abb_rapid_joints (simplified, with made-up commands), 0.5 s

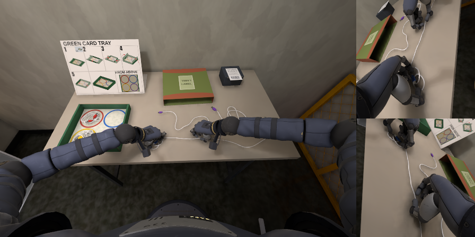R joints 64 44 -104 99 49 -26 20, 474 -107 796, 0 1 -100, 58 82 1, 3, tips 17 34 106, 18 60 108, 6 43 74, -10 41 66, -21 39 60. L joints 34 45 -69 107 40 -47 14, 441 110 798, -3 3 -100, -67 74 4, 30, tips 16 -16 107, 16 -78 108, 6 -43 74, -10 -40 66, -21 -39 60. Torso joints 758. Base. Head 0 54. Camera 121 -1 1460, 58 0 -81, 0 -100 0
T_ROB_R: MoveAbsJ [63.5,43.6,-104.5,98.9,49.4,-26.0,20.5], v10, fine, tool0;
T_ROB_R: g_MoveTo 2.6;
T_ROB_R: Set_thumb [17.2,34.0,106.3];
T_ROB_R: Set_index [18.1,59.8,108.1];
T_ROB_R: Set_middle [6.3,43.5,74.2];
T_ROB_R: Set_ring [-10.4,40.6,66.0];
T_ROB_R: Set_little [-21.1,38.7,59.9];
T_ROB_L: MoveAbsJ [34.3,44.6,-69.2,107.0,39.7,-47.0,14.5], v10, fine, tool0;
T_ROB_L: g_MoveTo 29.8;
T_ROB_L: Set_thumb [16.3,-16.0,106.9];
T_ROB_L: Set_index [15.8,-78.0,108.0];
T_ROB_L: Set_middle [6.4,-43.5,73.8];
T_ROB_L: Set_ring [-9.7,-39.9,66.2];
T_ROB_L: Set_little [-21.3,-39.2,59.7];
Set_torso [758.4];
Set_base [0.0,0.0,0.0];
Set_head [0.0,54.3];

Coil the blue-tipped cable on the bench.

T_ROB_R: MoveAbsJ [63.4,43.1,-104.6,98.3,49.4,-25.9,20.4], v10, fine, tool0;
T_ROB_R: g_MoveTo 3.8;
T_ROB_R: Set_thumb [17.3,34.3,106.7];
T_ROB_R: Set_index [17.1,61.8,109.4];
T_ROB_R: Set_middle [6.2,43.5,73.8];
T_ROB_R: Set_ring [-10.5,40.7,66.0];
T_ROB_R: Set_little [-20.7,38.6,59.9];
T_ROB_L: MoveAbsJ [19.7,33.3,-57.7,111.6,4.4,-75.5,61.6], v150, fine, tool0;
T_ROB_L: g_MoveTo 30.5;
T_ROB_L: Set_thumb [16.4,-15.5,106.7];
T_ROB_L: Set_index [14.8,-78.1,108.1];
T_ROB_L: Set_middle [6.4,-43.5,73.9];
T_ROB_L: Set_ring [-10.4,-39.9,65.9];
T_ROB_L: Set_little [-20.9,-39.3,59.4];
Set_torso [759.5];
Set_base [0.0,0.1,0.0];
